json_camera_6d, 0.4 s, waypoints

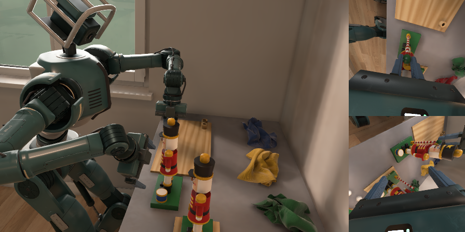R -82 146 933, 29 43 85, 21 -90 38, 110. L -18 69 1188, -7 97 24, 99 10 -8, 21. Base. Camera 1501, 5 -91 -41
{"right": {"position": [-0.082, 0.146, 0.933], "rotation": [-0.932, -0.070, 0.356, 0.212, -0.901, 0.379], "gripper": 0.110}, "left": {"position": [-0.018, 0.069, 1.188], "rotation": [0.099, -0.236, 0.967, 0.992, 0.097, -0.079], "gripper": 0.021}, "base": [0.000, 0.000, 0.000]}

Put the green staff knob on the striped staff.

{"right": {"position": [-0.082, 0.147, 0.933], "rotation": [-0.933, -0.065, 0.353, 0.210, -0.897, 0.390], "gripper": 0.110}, "left": {"position": [-0.018, 0.073, 1.189], "rotation": [0.102, -0.239, 0.966, 0.992, 0.091, -0.082], "gripper": 0.013}, "base": [0.001, 0.000, 0.000]}
